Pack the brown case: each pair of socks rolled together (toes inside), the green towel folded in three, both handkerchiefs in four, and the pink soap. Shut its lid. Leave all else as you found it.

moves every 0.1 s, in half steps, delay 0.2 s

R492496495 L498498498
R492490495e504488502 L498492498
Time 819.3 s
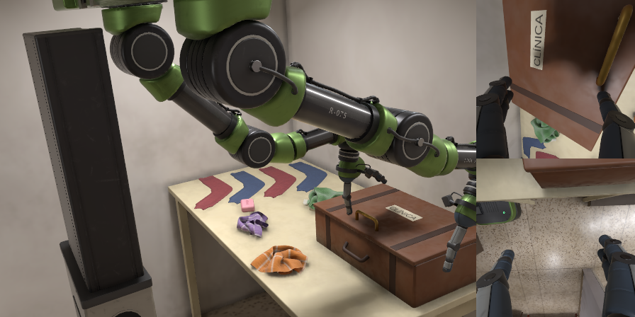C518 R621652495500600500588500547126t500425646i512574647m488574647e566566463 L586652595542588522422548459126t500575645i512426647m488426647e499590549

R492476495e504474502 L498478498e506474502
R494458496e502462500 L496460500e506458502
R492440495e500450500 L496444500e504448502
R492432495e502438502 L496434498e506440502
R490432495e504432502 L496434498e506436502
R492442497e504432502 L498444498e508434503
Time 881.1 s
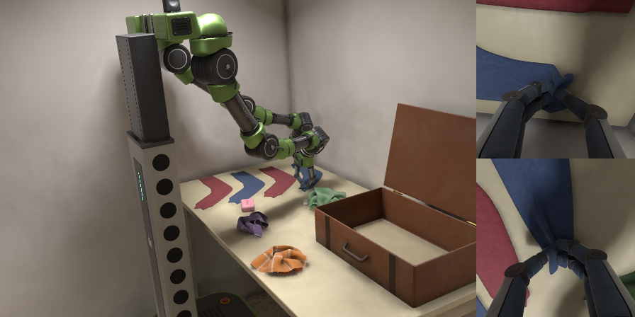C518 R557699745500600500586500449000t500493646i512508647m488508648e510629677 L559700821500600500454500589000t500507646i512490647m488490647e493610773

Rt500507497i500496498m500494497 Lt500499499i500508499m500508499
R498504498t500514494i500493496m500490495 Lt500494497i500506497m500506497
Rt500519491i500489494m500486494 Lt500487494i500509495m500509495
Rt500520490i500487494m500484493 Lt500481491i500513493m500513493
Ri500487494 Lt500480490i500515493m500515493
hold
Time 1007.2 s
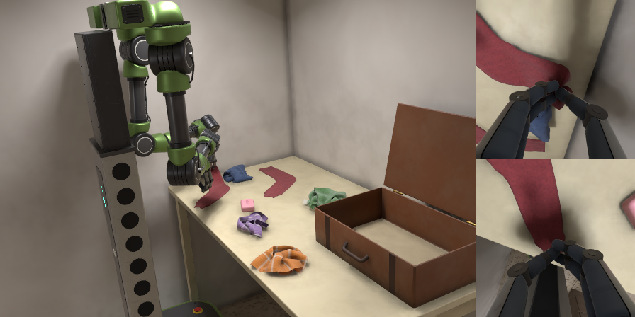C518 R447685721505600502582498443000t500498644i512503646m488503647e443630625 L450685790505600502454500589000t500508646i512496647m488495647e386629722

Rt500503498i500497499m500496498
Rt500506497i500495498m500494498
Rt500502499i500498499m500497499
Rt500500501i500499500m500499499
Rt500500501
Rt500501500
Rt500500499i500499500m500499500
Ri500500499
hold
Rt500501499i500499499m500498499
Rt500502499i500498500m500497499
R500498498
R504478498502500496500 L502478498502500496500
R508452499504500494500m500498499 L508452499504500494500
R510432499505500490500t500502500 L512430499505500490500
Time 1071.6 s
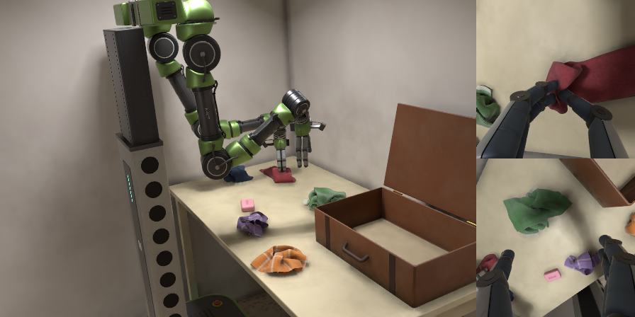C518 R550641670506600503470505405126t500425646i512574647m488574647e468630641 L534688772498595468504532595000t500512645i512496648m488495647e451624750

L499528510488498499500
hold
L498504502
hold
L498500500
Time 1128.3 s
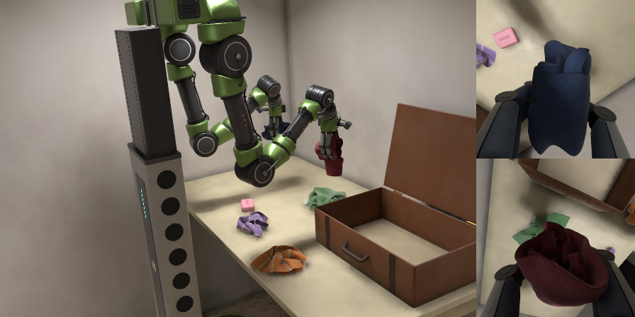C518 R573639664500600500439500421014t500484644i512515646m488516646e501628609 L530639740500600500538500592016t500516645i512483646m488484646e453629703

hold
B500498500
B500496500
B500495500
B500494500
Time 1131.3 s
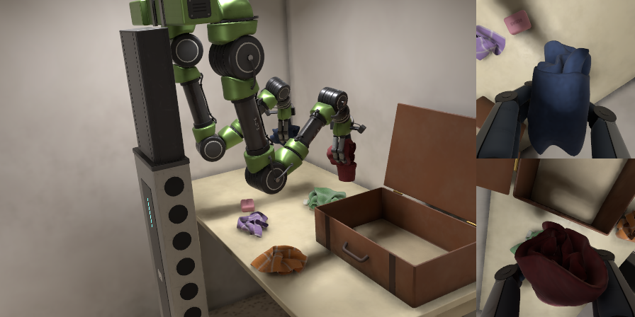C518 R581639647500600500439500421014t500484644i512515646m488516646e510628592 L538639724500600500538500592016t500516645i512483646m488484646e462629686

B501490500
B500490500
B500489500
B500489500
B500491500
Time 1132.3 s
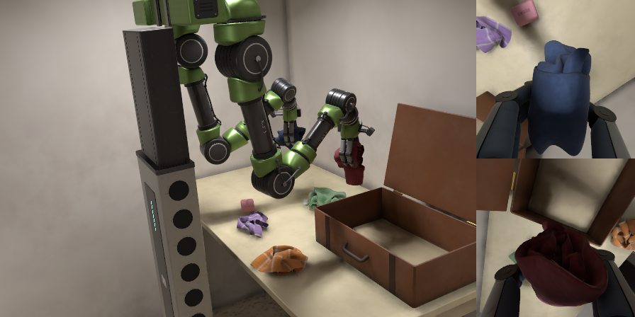C518 R586639638500600500439500421014t500484644i512515646m488516646e515628583 L543639715500600500538500592016t500516645i512483646m488484646e466629677

B500497500
hold
hold
B500499500
B500497500
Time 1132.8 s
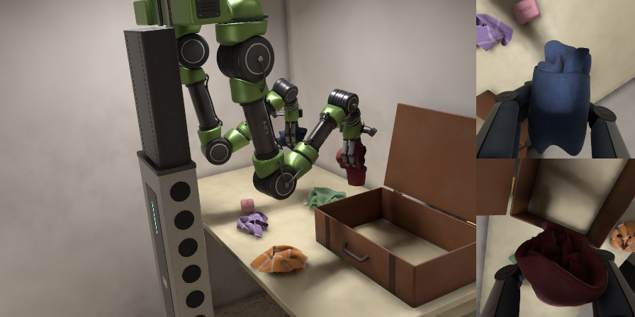C518 R587639637500600500439500421014t500484644i512515646m488516646e515628582 L544639713500600500538500592016t500516645i512483646m488484646e467629676

B500495500
B500493500
B500492500
B500492500
B500491500
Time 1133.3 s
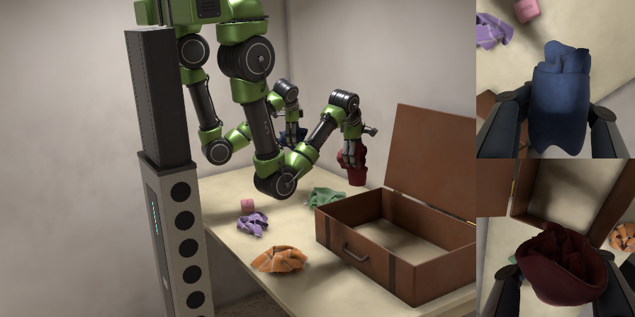C518 R588639635500600500439500421014t500484644i512515646m488516646e516628579 L545639711500600500538500592016t500516645i512483646m488484646e468629673

B501490500
B501490501
B500490501
B500489500
B500489499
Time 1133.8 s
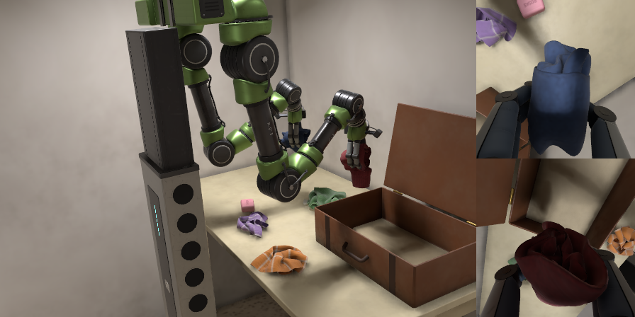C518 R590639631500600500439500420014t500484644i512515646m488516646e519628575 L547639707500600500538500592016t500516645i512483646m488484646e470629669

B500490500
B500491500
B501492500
B501493500
B500494500
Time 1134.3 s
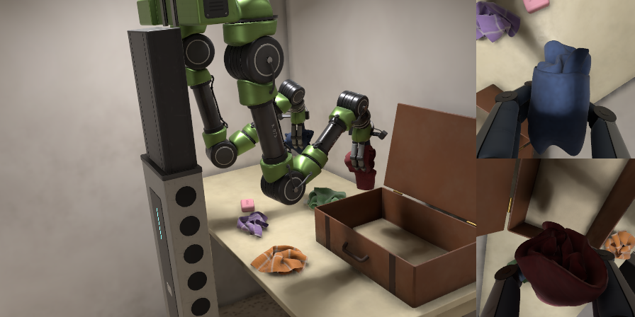C518 R592639625500600500439500421014t500484644i512515646m488516646e521628570 L549639702500600500538500592016t500516645i512483646m488484646e473629664

B500495500
B500497500
B500498500
hold
B500499500
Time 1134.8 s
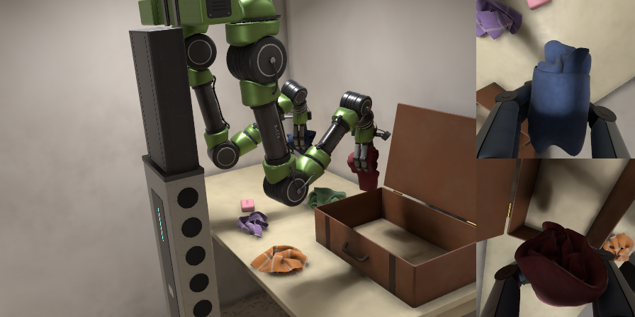C518 R594639623500600500439500421014t500484644i512515646m488516646e522628568 L551639699500600500538500592016t500516645i512483646m488484646e474629662

B500497500
B500495500
B500494500
B500493500
B500491500
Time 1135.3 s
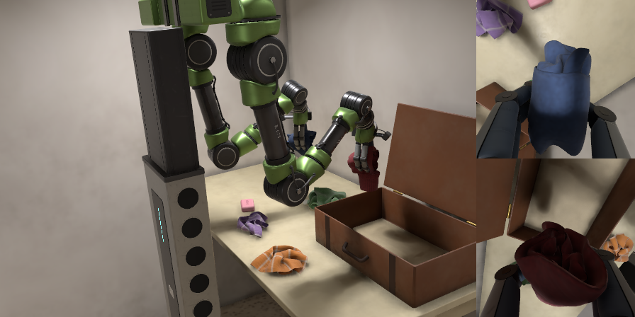C518 R594639622500600500439500421014t500484644i512515646m488516646e523628566 L551639698500600500538500592016t500516645i512483646m488484646e475629661

B500490500
B501490501
B501490501
B500490500
B500490499
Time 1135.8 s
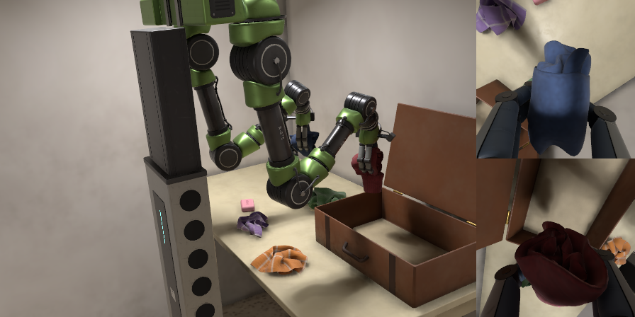C518 R596639618500600500439500420014t500484644i512515646m488516646e525628562 L553639694500600500538500592016t500516645i512483646m488484646e477629656

B500491500
B500491500
B500492500
B501494500
B500496500
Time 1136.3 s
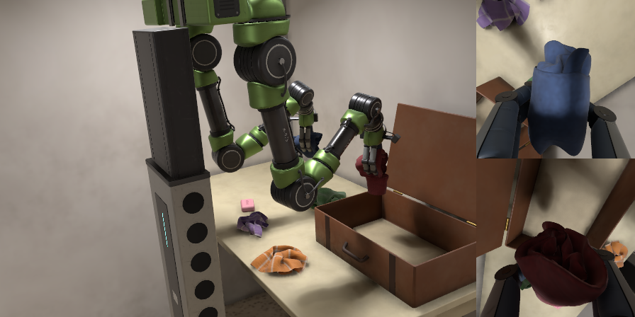C518 R598639613500600500439500420014t500484644i512515646m488516646e527628558 L556639690500600500538500592016t500516645i512483646m488484646e479629652

B500497500
hold
hold
hold
hold
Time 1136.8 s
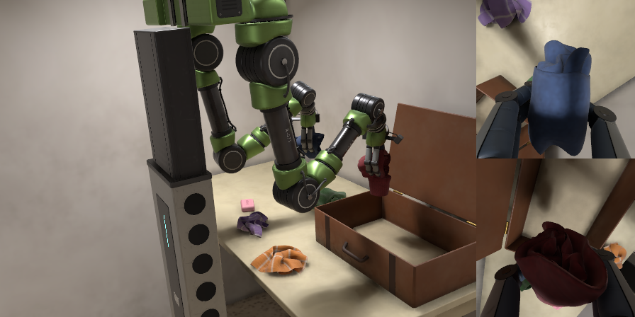C518 R600639611500600500439500420014t500484644i512515646m488516646e528628556 L557639688500600500538500592016t500516645i512483646m488484646e480629650

hold
hold
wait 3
R520502476500508500500
R542506451500514500500
R560510431500520500500
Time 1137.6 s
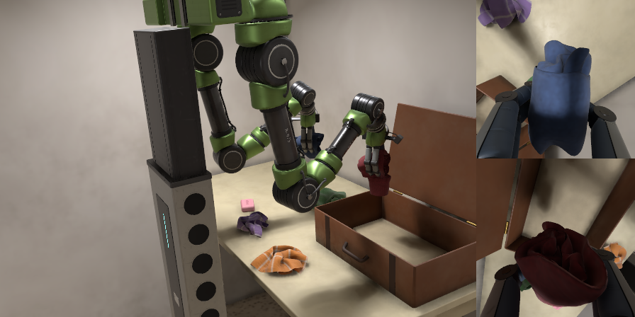C518 R600639611500600500439500421014t500484644i512515646m488516646e528628556 L557639688500600500538500592016t500516645i512483646m488484646e480629650

R564510425500522500500
R567510423500522500500
R567510423500522498500
R567510423498524498500
R567510423498524498500
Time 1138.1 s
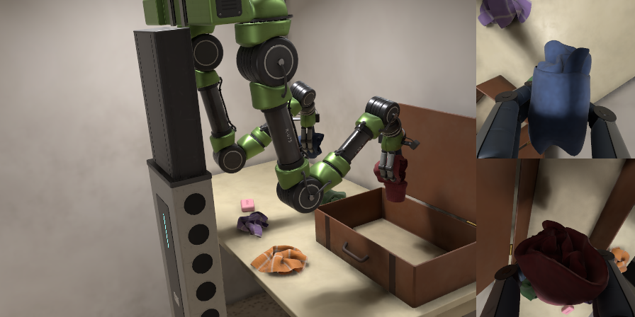C518 R610641600499600500430500428014t500484644i512515646m488516646e531628555 L557639688500600500538500592016t500516645i512483646m488484646e480629650

R567510423498524498500
R562514425500522500500
R549528442500518500500
R533546461500512500500
R520560476498508498500
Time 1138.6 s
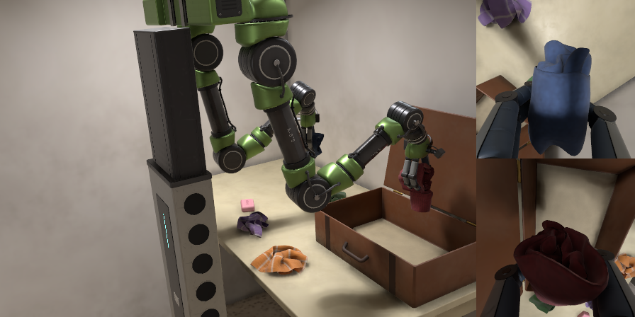C518 R626644583500600500419500442014t500484644i512515646m488516646e538627553 L557639688500600500538500592016t500516645i512483646m488484646e480629650

R514566481498506498500
R511568483498506498500
R511568483500506498500
R513566483500506500500
R511566485500506500500
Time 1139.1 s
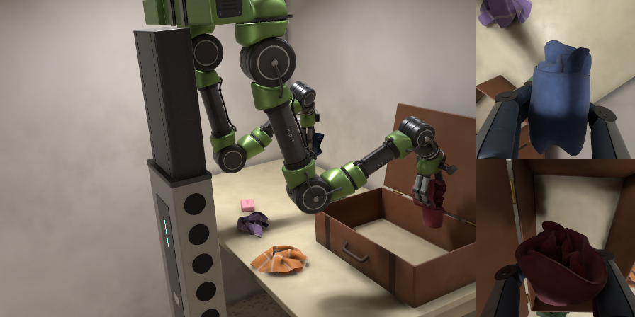C518 R631656578500600500415500447014t500484644i512515646m488516646e535627551 L557639688500600500538500592016t500516645i512483646m488484646e480629650

R507562489
R502556494
R500552498
R498550500
R498548500
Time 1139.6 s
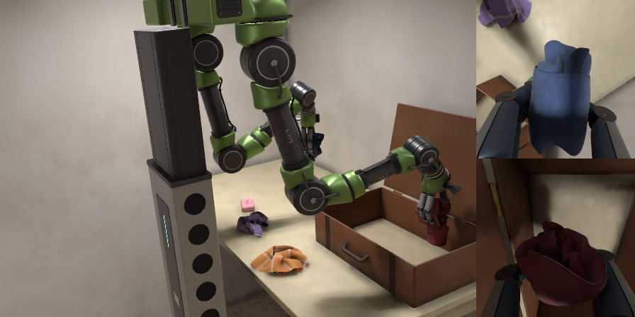C518 R633668576499600500414499449014t500484644i512515646m488516646e534628551 L557639688500600500538500592016t500516645i512483646m488484646e480629650

R496548500
R492544497
R487538493
R483534491
R481532490
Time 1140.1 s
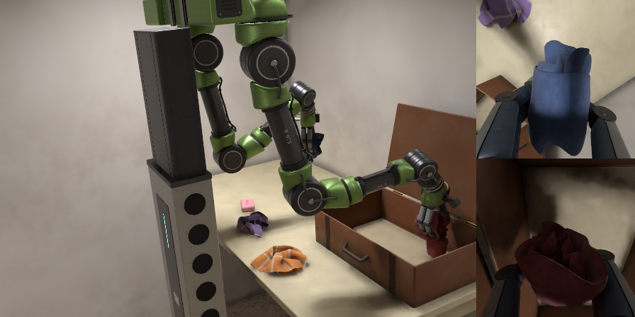C518 R633678576499600500414499449014t500484644i512515646m488516646e533628550 L557639688500600500538500592016t500516645i512483646m488484646e480629650

R479530490
R479526490
R479524490
R477524490
R477526488
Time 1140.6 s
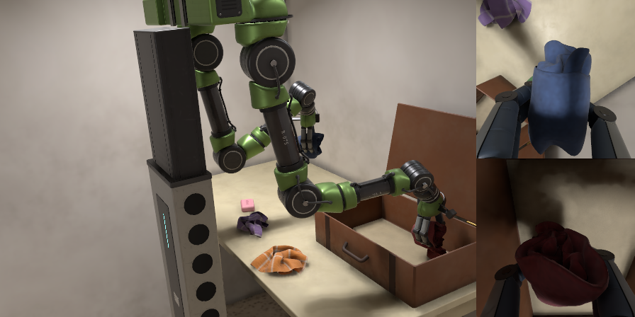C518 R629686573500600500414500449014t500484644i512515646m488516646e528629549 L557639688500600500538500592016t500516645i512483646m488484646e480629650

R479524488
R487522493
R496520500
R506516504
R509514507
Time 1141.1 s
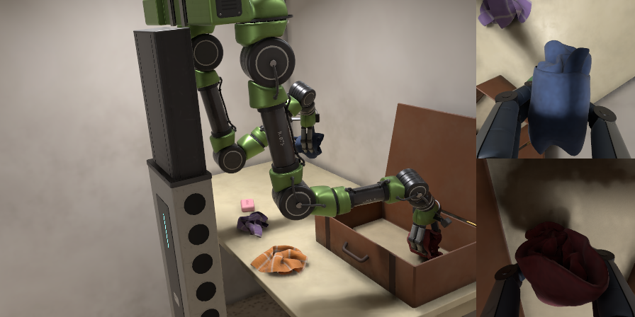C518 R625691572500600500414500449014t500484644i512515646m488516646e525629549 L557639688500600500538500592016t500516645i512483646m488484646e480629650

R513510507
R517506509
R521504510
R521502512
R521502512
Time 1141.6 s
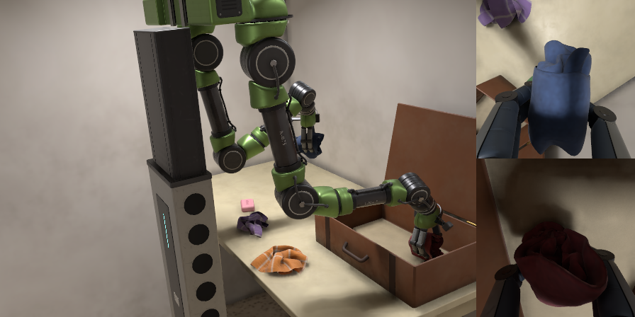C518 R627694573500600500414499449014t500484644i512515646m488516646e528629549 L557639688500600500538500592016t500516645i512483646m488484646e480629650

R519500512
R515500507
hold
R502498502
hold
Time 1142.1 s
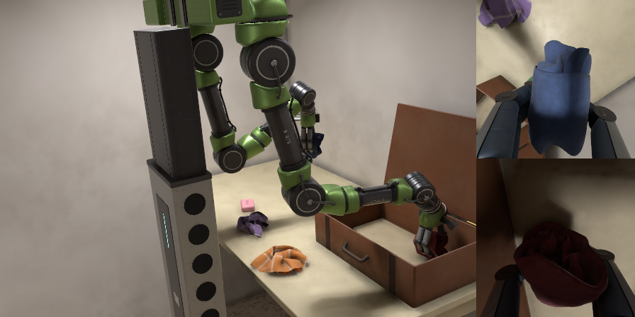C518 R632694575500600500414499449014t500484644i512515646m488516646e533628550 L557639688500600500538500592016t500516645i512483646m488484646e480629650

hold
R498498500
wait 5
Rt500495501i500505501m500505501
Rt500480502i500520502m500520502
Rt500470501i500528501m500528501
Rt500474500i500526500m500525500
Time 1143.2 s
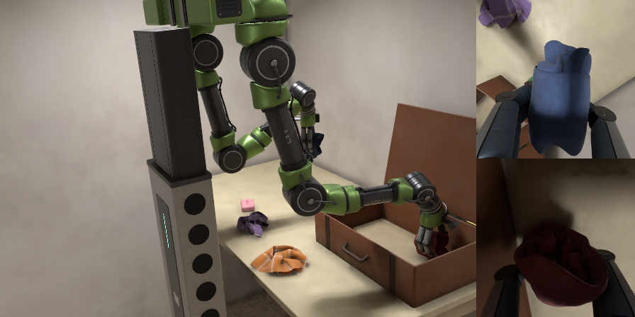C518 R632694575500600500414500449027t500477646i512521647m488522647e533628550 L557639688500600500538500592016t500516645i512483646m488484646e480629650

Rt500485499i500516499m500515499
hold
hold
R496500498
hold
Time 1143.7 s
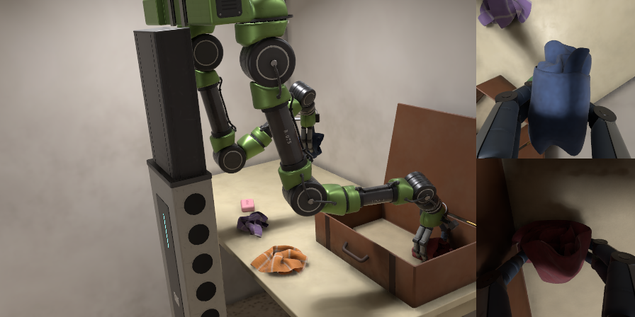C518 R632694575500600500414500449077t500452646i512547647m488546647e533628550 L557639688500600500538500592016t500516645i512483646m488484646e480629650

hold
hold
R496498500
hold
R494500498
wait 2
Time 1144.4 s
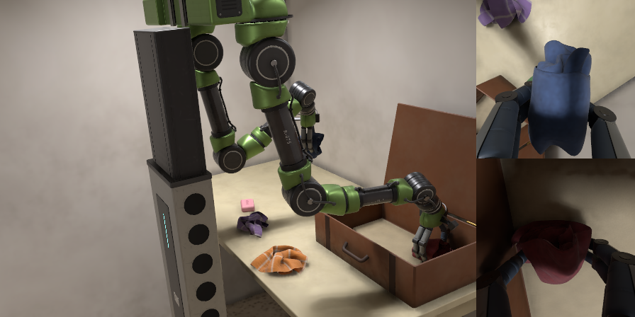C518 R632694575500600500414500449078t500452646i512547647m488547647e532628550 L557639688500600500538500592016t500516645i512483646m488484646e480629650

hold
R496500500
R494500500
hold
hold
R496498498
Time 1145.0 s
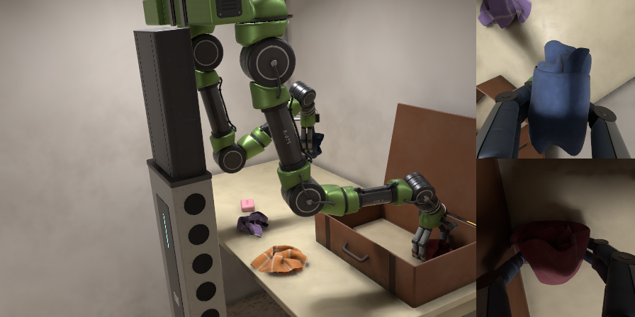C518 R631695575500600500414500449078t500452646i512547647m488547647e532628550 L557639688500600500538500592016t500516645i512483646m488484646e480629650

hold
R496500498
R496500498
hold
R496498498
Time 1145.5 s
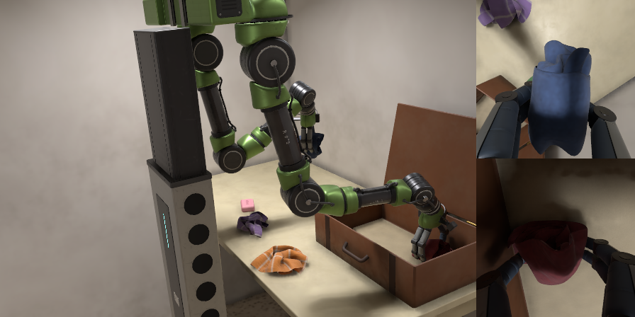C518 R631695574500600500414500449078t500452646i512547647m488547647e531628550 L557639688500600500538500592016t500516645i512483646m488484646e480629650

R496498500
R494500500
hold
hold
hold
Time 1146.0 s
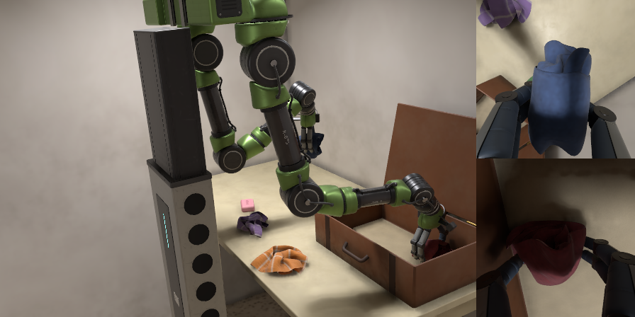C518 R630695574500600500414500449078t500452646i512547647m488547647e531628550 L557639688500600500538500592016t500516645i512483646m488484646e480629650

R498486498
R498476498
R496468498
R496466500
R496464500
R496464500
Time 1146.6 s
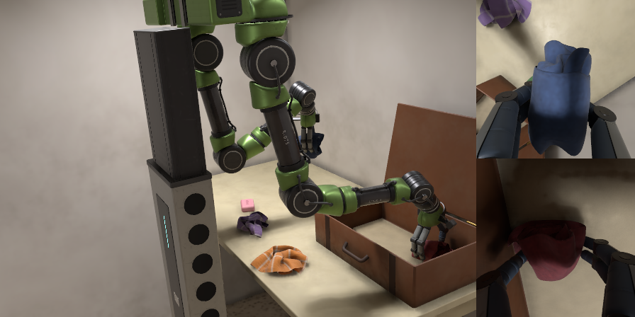C518 R630692574500600500414500449078t500452646i512547647m488547647e530629550 L557639688500600500538500592016t500516645i512483646m488484646e480629650

R498464498
R496462498
R496448498
R494432498
R492420497
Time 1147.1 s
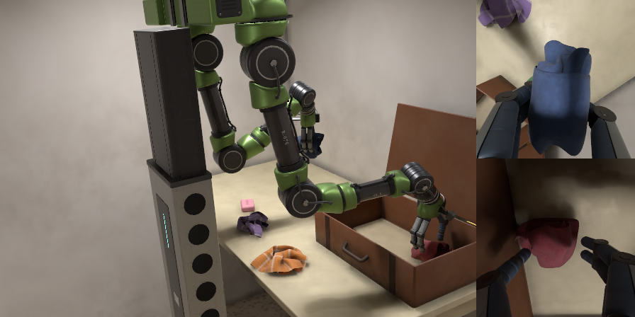C518 R630685574500600500414500449078t500452646i512547647m488547647e529629550 L557639688500600500538500592016t500516645i512483646m488484646e480629650

R492416497
R492416497
R492414495
R492414495
R491416493
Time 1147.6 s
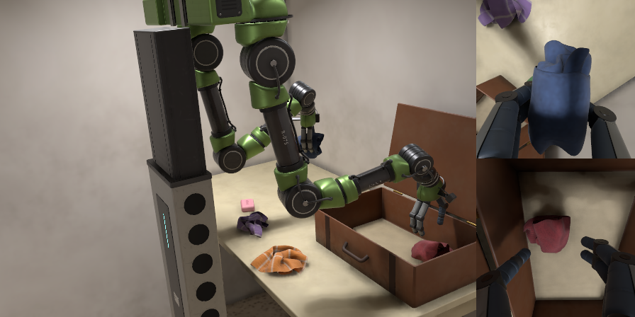C518 R629669573500600500414500449078t500452646i512547647m488547647e530629550 L557639688500600500538500592016t500516645i512483646m488484646e480629650

R478424478500498500500
R463434461500494500500
R452442446500490500500
R449444442500490500500
R447446437500490500500
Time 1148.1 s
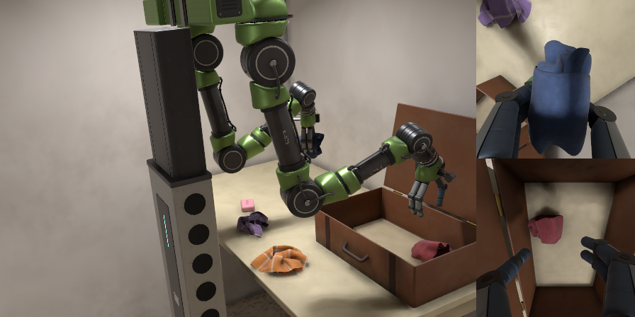C518 R625653569500600500415500448078t500452646i512547647m488547647e529629549 L557639688500600500538500592016t500516645i512483646m488484646e480629650

R447446437500490502500
R449446438500488502500
R451448442500488502500
R463462459
hold
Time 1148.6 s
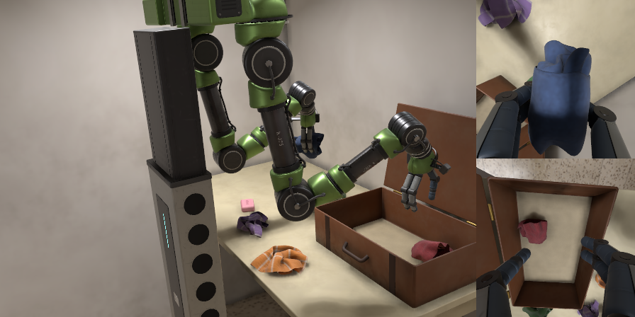C518 R615642557500600500419500442078t500452646i512547647m488547647e525629546 L557639688500600500538500592016t500516645i512483646m488484646e480629650

R491492491
hold
hold
hold
hold
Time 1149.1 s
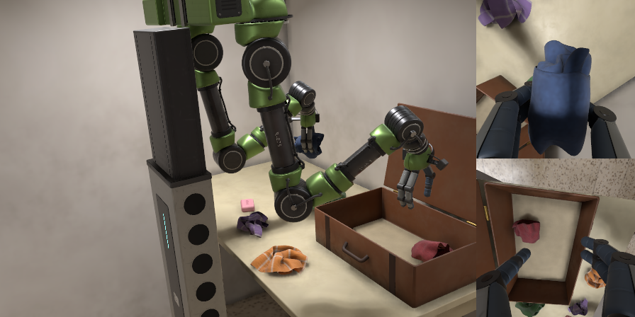C518 R611639553500600500420500439078t500452646i512547647m488547647e525629546 L557639688500600500538500592016t500516645i512483646m488484646e480629650

L516498477500508500500
L536498453500514500500
L552498434500520500500
L556500428500522500500
L556500426500522500500
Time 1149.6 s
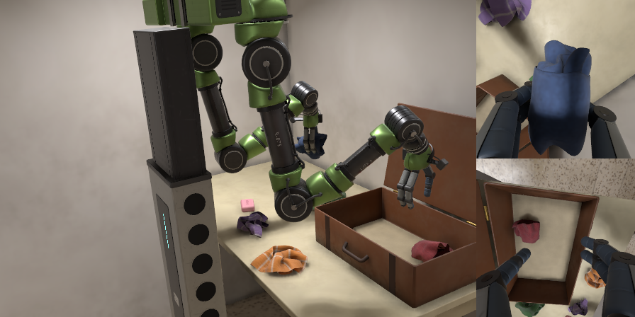C518 R611639553500600500420500439078t500452646i512547647m488547647e525629546 L561639682500600501543500590016t500516645i512483646m488484646e482629650

L558498427500522500500
L558498427498522498500
L558498427498522498500
L556498428498522498500
L556498426498522500500
